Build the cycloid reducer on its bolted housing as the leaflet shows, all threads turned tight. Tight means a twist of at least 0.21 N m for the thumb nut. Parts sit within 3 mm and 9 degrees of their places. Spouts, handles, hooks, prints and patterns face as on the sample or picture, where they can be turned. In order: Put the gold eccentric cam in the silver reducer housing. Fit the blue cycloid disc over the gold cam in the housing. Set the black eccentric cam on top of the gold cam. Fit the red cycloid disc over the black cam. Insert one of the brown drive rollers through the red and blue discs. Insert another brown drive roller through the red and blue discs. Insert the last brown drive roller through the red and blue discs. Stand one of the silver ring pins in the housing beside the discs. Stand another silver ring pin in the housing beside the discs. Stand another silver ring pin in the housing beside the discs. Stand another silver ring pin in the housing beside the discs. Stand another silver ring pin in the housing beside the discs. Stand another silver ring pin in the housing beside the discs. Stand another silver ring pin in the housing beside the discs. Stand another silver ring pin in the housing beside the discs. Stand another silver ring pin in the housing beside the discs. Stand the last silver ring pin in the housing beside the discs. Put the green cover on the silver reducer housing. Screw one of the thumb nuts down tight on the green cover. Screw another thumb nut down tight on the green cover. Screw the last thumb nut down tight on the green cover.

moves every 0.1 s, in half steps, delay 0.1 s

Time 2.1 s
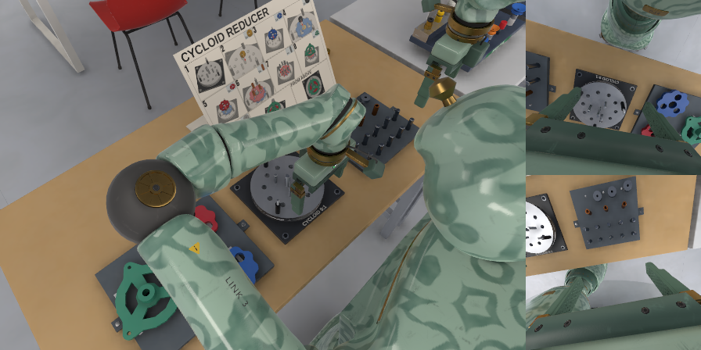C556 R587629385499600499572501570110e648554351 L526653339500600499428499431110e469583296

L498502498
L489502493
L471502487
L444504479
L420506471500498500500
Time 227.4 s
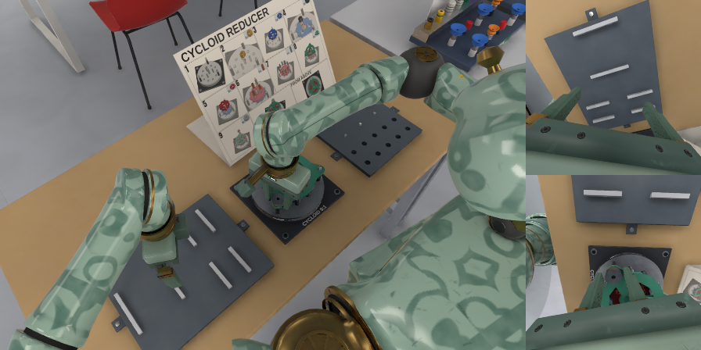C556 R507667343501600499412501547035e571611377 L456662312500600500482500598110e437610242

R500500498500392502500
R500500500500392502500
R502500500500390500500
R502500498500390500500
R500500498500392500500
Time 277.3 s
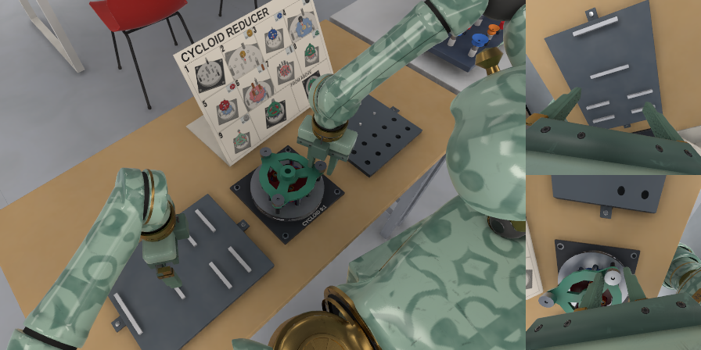C556 R531668365500600499592500462035e588568372 L456662312500600500482500598110e437610242

R500500502500394500500
R500500500500392500500
R500500498500392500500
R502500498500392500500
R502500500500392500500
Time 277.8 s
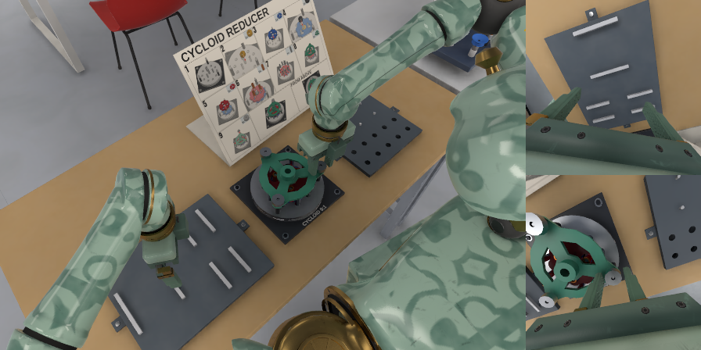C556 R531668365500600500579500561035e594582384 L456662312500600500482500598110e437610242

R500500500500392500500
R500500498500392500500
R502500498500392500500
R502500498502392500500
R500500500502392500500
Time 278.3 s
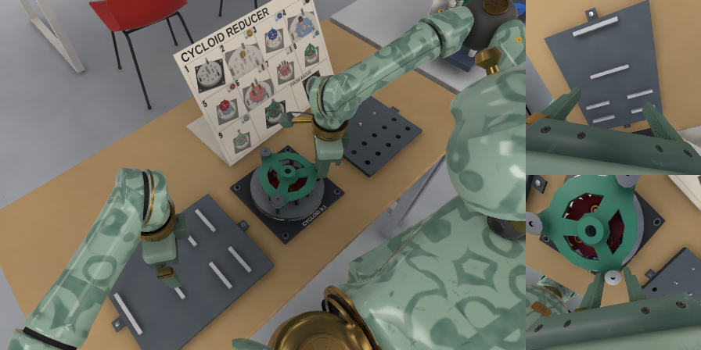C556 R531668365500600499487501599035e597594389 L456662312500600500482500598110e437610242

R500500498500390500500
R500500498500390500500
R500500500500392500500
R500500500500392500500
R502500500502392500500
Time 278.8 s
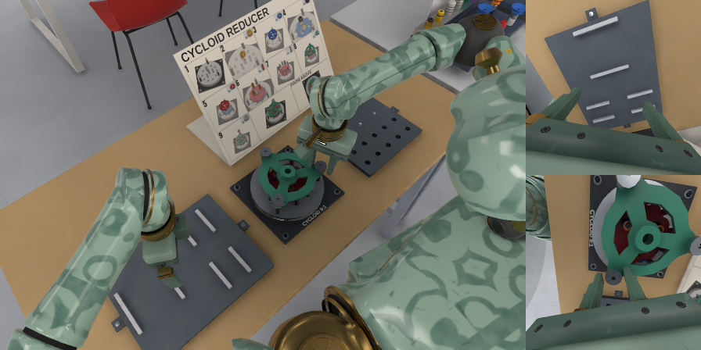C556 R531668365500600499408500538035e598605391 L456662312500600500482500598110e437610242

R502498498502392500500
R500498498500392500500e500544500
R500500498500390500500
R500502500500396500486
R500500500500418500500
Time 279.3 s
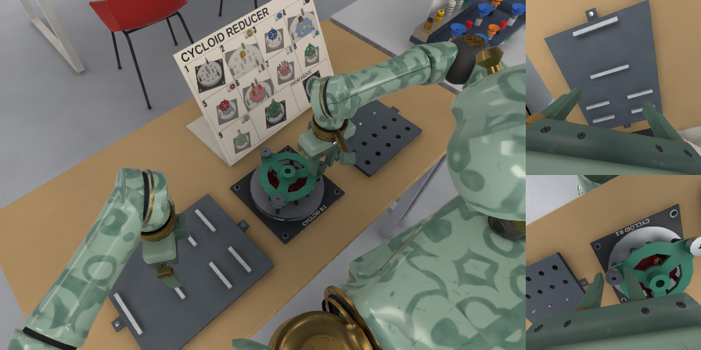C556 R531668365500600500420500439035e599616392 L456662312500600500482500598110e437610242

R502500500502448500500
R502500500502492500500
R502500500500536500493
R502500500500574500504
R502500500500598500500
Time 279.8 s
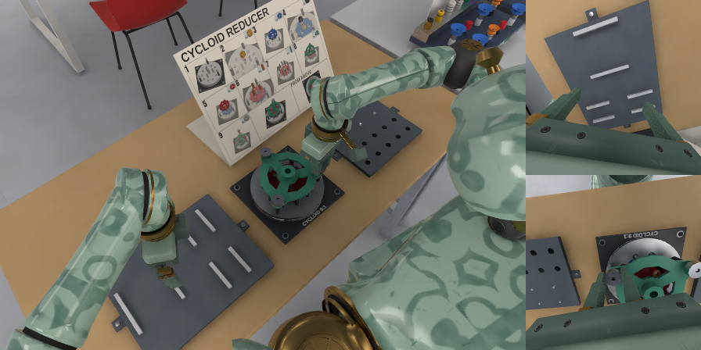C556 R531668365500600500428500431026e599618392 L456662312500600500482500598110e437610242

R502498500500608500500
R502498500500610500500e498464500
R502498500500612500500
R502498500500612500500
R502498500500612498500
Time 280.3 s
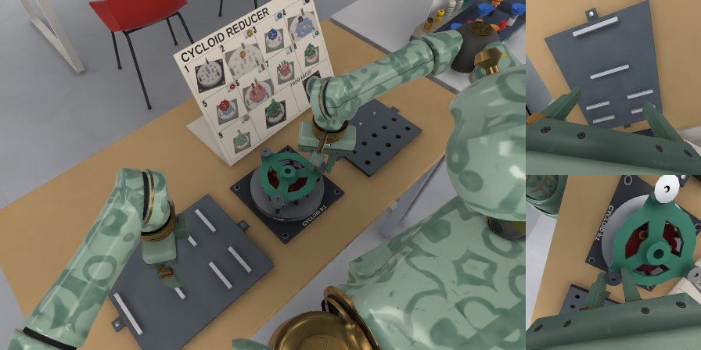C556 R531668365499600500403499525026e599609392 L456662312500600500482500598110e437610242

R502498500498610498500
R502498500498610500500
R502498500500610500500
R502498500500610500500
R502498500500610500500
